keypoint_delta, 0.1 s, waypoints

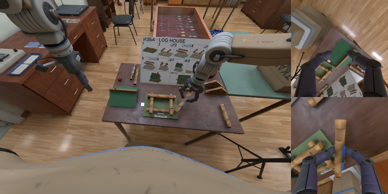R 235 492 307, -3 100 -2, 75 0 -66, 17, tips 0 -17 145, 0 17 146. L -242 321 270, 0 100 0, -58 0 82, 36, tips 0 26 146, 0 -26 146. Base. Head 5 57. Camera 576, 0 84 54, 100 0 0

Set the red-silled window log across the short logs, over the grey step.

R444487476517501494482500503t500518492i500472486 L501500500502500498495501505t500500500i500500500 B500500500 E497498
